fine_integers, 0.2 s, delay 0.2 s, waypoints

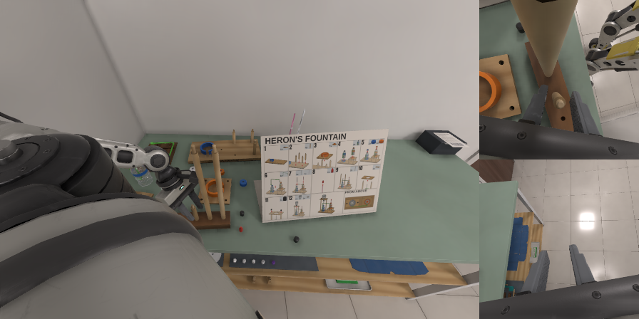R 338 -446 403, 47 -33 -82, -57 -82 0, 31. L 196 357 83, 12 -39 -91, -95 -30 1, 34. Base. Head 45 43. Camera 99 58 573, 51 51 -69, 71 -71 0
33821,-44595,40276,27052,-8496,8507,3150,19607,35673,8324,22973,-16820,4860,3450,0,0,0,7851,7580

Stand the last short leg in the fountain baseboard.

33900,-44540,40267,27052,-8497,8517,3150,19607,35673,8324,23039,-16860,4885,50,-1,-1,4,7827,7585
